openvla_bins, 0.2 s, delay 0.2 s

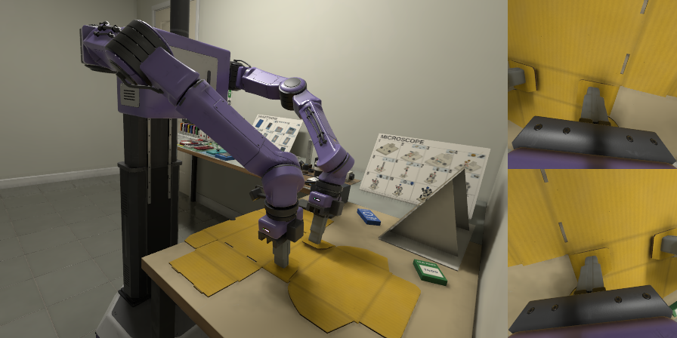R 62 204 589, 4 92 39, 68 -31 66, 0. L 164 184 701, -23 97 9, 64 8 76, 0. Base. Camera 1106, 9 -96 -25

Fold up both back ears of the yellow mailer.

128 110 120 127 112 121 0 133 108 125 124 146 131 0 128 128 128
